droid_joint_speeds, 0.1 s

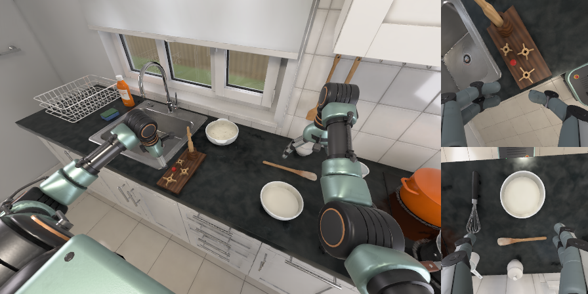R joints 61 -20 52 -11 -115 -76, 639 -49 246, 0 0 -100, 0 100 0, 126, tips 0 -75 146, 12 74 147, -12 74 147. L joints 5 55 110 46 -94 71, 479 470 163, 26 15 -95, -53 -80 -27, 41, tips 0 29 129, 12 -28 130, -12 -28 130. Torso joints 856. Base. Head 26 44. Camera 128 38 712, 65 31 -69, 43 -90 0

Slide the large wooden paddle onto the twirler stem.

[0.00, 0.00, 0.01, 0.00, 0.00, 0.00, 0.00, 0.000, 0.000, 0.000, 0.000, 0.000, 0.000, 0.000, 0.000, 0.000, 0.30, -0.71, -0.91, -0.35, -0.20, -0.70, 0.68, 0.000, 0.000, 0.000, 0.000, 0.000, 0.000, 0.000, 0.000, 0.000, 0.000, 0.000, 0.000, 0.00, 0.00, 0.00]
